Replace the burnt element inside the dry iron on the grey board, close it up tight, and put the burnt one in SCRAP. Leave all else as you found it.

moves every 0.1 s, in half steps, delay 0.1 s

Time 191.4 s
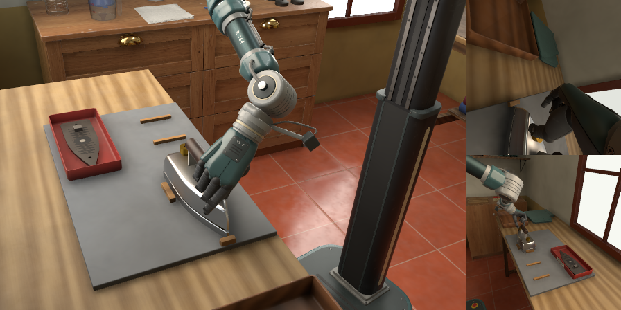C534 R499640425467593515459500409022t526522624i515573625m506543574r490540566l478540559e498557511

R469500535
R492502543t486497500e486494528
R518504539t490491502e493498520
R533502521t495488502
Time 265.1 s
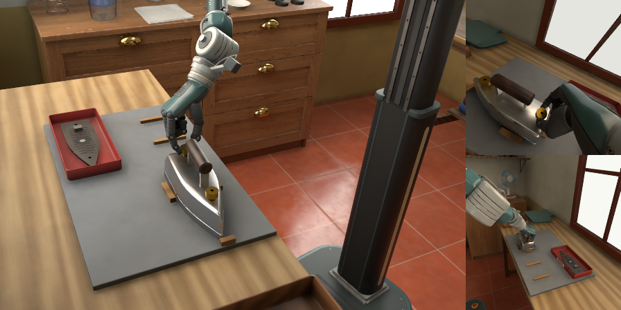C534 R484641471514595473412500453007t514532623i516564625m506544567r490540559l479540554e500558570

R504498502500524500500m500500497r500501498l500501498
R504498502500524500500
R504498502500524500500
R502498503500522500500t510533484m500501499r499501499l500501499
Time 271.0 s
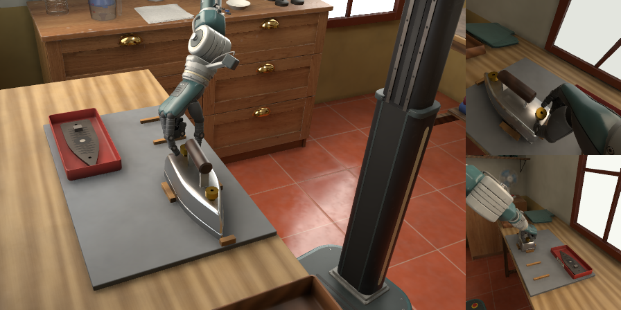C534 R484641471518595476420500440023t514521624i515573626m506544574r490540566l479539560e497554570

hold
R502500499498496501500
R503500498498494501500t501502501i500496500
R502500499500494500500t501508501i500491500
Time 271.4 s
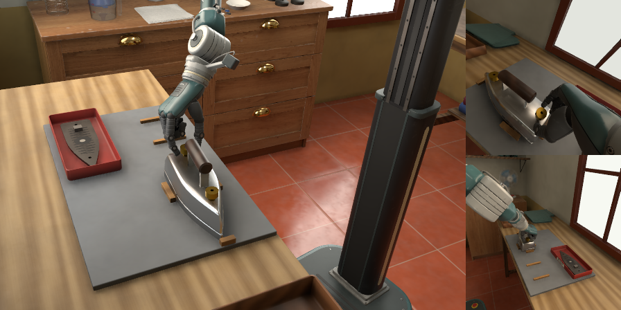C534 R484641471518595475421499439022t515521624i515572626m506544574r490540566l479539560e497554570

Rt500512500i500487500
Rt500513500i501488500
Rt500507498i501491497r500500499l500500499
Rt503520492i504478490m500500497r500500497l500500498
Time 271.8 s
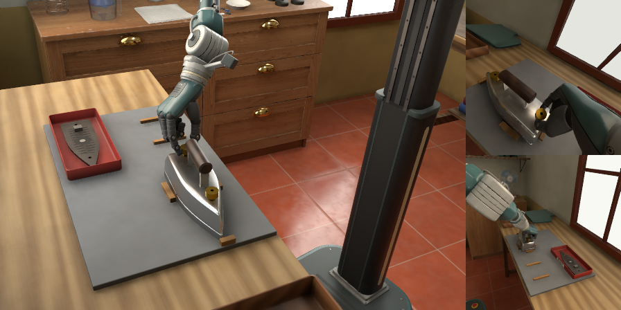C534 R484640471519595476422500438011t515529625i515566627m507544574r490540566l479539560e497553570

R506500501t504532484i506466482l500500497
Rt505534484i507464482m500500497r500500497
Rt505536483i507463481m500500497r500500497l501501497
Rt505535484m500500497r500500497
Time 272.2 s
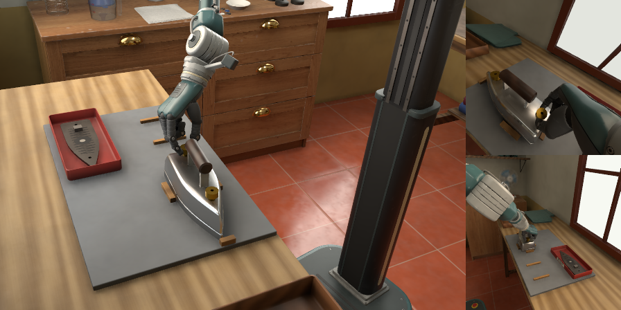C534 R484641471519595476422500437008t514531624i515564625m507544570r490540562l479539556e497554570

R504498502500502500500i507463481m500500497r500500497l501501498
R502498503500510500500m500500497r500500497l500500498
R504498502500518500500
R504498502500524500500m500500497r500501497l500500498
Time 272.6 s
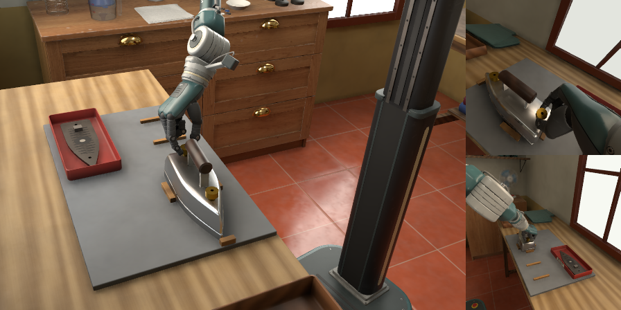C534 R484641471518595474418500442008t514531624i516564625m507544566r490540559l479540553e498555570

R502498503500524500500
R504496505500524500500
R504496505501522502500t507534484m500501498r499501499l500501499e506510498
R502498506501516502500
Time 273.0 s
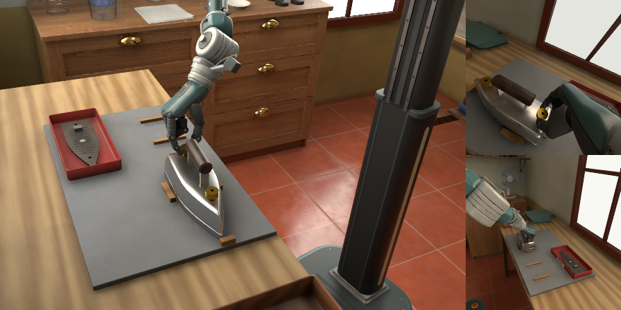C534 R485641470514595472410500456007t513532623i516565625m507544564r490541557l479541552e500559570

hold
Rr500502499l500501499
hold
R501496504501500502500
R499496506501490502500
R499498506500480500500t508531486i505466484
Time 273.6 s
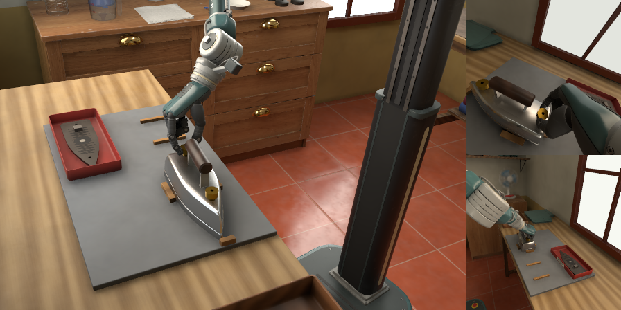C534 R485641470513595472410500457007t513533623i517564625m507545563r490543556l478542551e500559570

R499498506500480500500t508524490i504472488
R499496506500486500500t505517494i502480493
Rt500506498i501493498
Rt498500500i502500500
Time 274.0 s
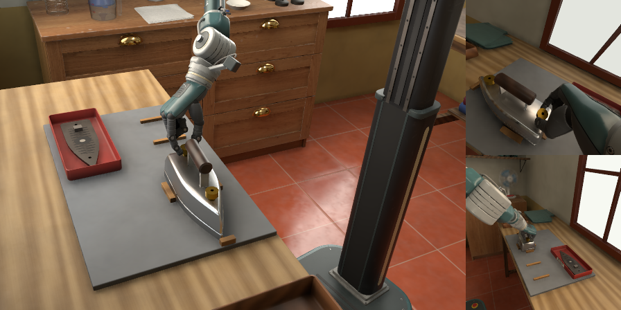C534 R484641470517595473416500446009t517532624i515565625m507545563r490543556l478542551e499556571

Rt497499500i501501500
Rt498499500i501500500
R501498502501500502500t498498500i500500499
Rt499493500i500504500m500500502r500499501l500499501
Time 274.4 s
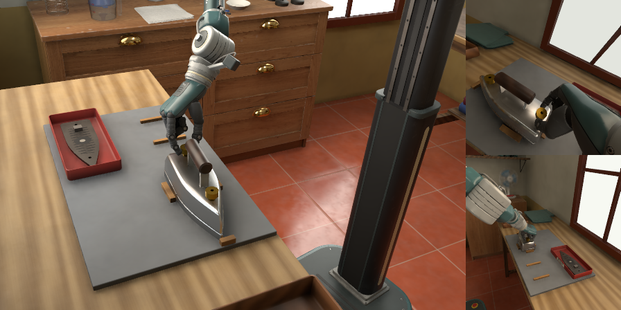C534 R484640471517595473416500446012t515530624i516568626m507545563r490543556l478542551e499556571

Rt500491500i499506500m500499506r500499502
Rt501493500m500498507r500498506l501498505
Ri499501500m500499507r500499504l501499504
Rm499500505r500499507l501499506
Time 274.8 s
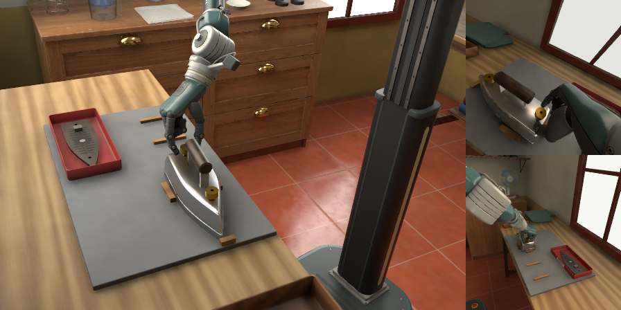C534 R484640471516595474416500446023t515521624i516574626m507543569r490541560l478540554e499556571

R502498499500496500500t500500501i500498500m499500504r500499505
R502498499500492500500r500499503l501499503
R502498499500492500500r500500502l500500502
R502498499500492500500r500500501l500500501
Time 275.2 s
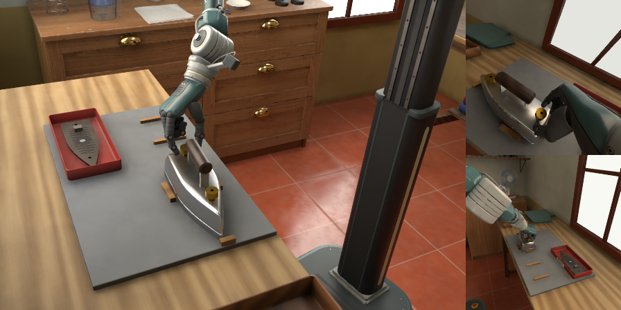C534 R484640471517595474418500443022t515521625i516573626m506543574r490540565l479539559e498555571

hold
hold
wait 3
R503500500500498500500
R503502500500496500500t500504500i499496500
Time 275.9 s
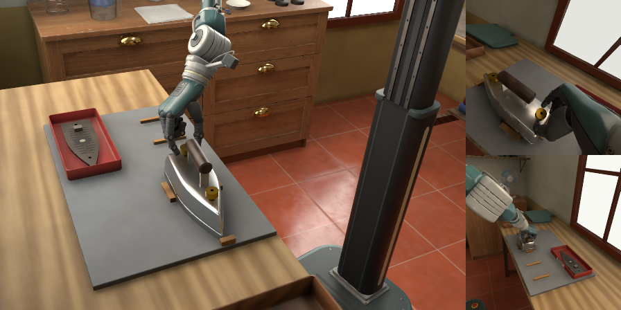C534 R484640471518595475419500441022t515521625i516572626m506543574r490540566l479539559e498554570

Rt500510500i500491500
Rt500513500i500487500
Rt500505499i500493499
Rt502516494i503482493m500501498r500500498l500500499
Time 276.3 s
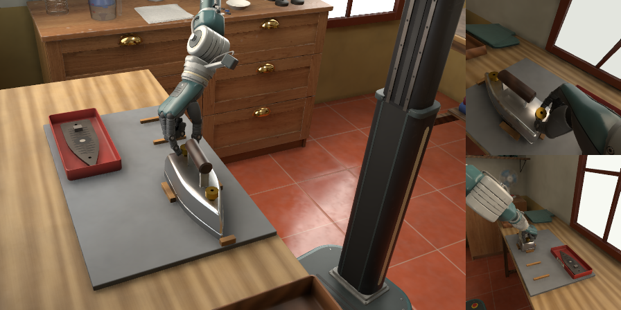C534 R484641471519595475420500440011t515529625i515567627m506543574r490540566l479539559e497554570

Rt504532485i506467484m501500497r500500497l501500497
Rt505541478i508459476
Rt505539479i507460477m500500497r500500497l501501497
Rt507540479i507458476m500500497r500500497
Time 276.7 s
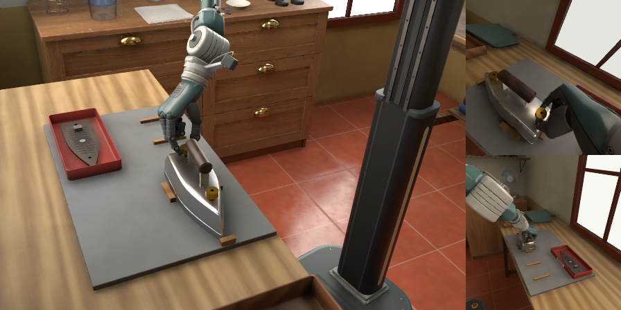C534 R484641471519595475420500439007t513532623i516565625m507543571r490540563l479539557e498554570

Rt508539479m500500497l500500498
Ri508457476m500500497r500500497l500500498
R501496502501510502500
R503496500501520502500t509539479m500500497r500501497l500501498
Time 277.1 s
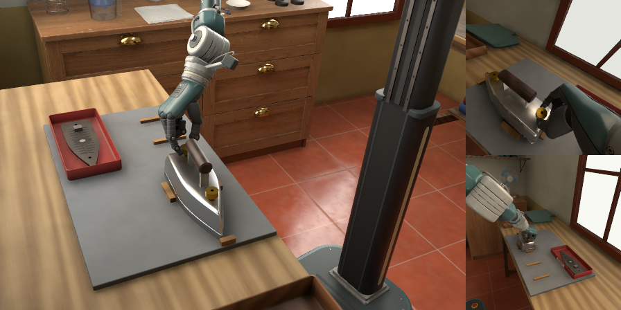C534 R484641471519595475420500440007t513533623i516566625m507543567r490540560l479540554e498555570

R504498502500524500500
R504496502500522500500
R506496495498514501500i509459477m500501498r499501499l500501498
hold
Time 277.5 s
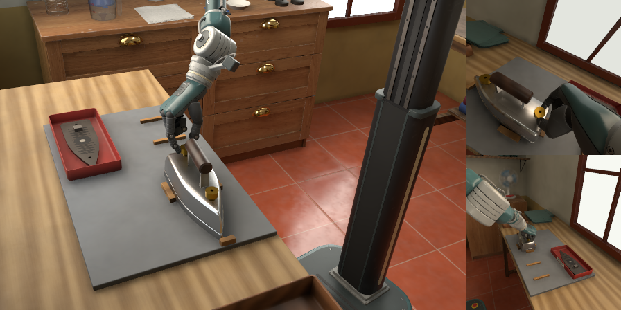C534 R484641472514595473412500453004t512535623i515564625m507543565r490541557l479541552e500558571

R506496495t511536481i509459477r500501499
hold
R506496495499498498500m500501499r500501499
R505498494499492498500
R505498494500486500500t511534482i508462480
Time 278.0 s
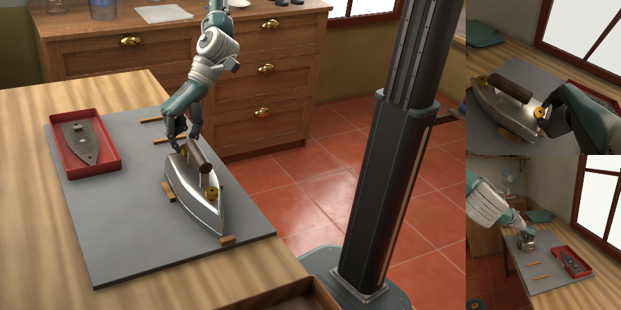C534 R484641472514595473411500453005t512535623i515564625m507545563r490542556l478542551e500558571

R505496494500486500500t510527488i506469486r500501499
R507496492499488498500t507518494i504478493
Rt501507498i501493498
Rt499501500i500501500r500499500
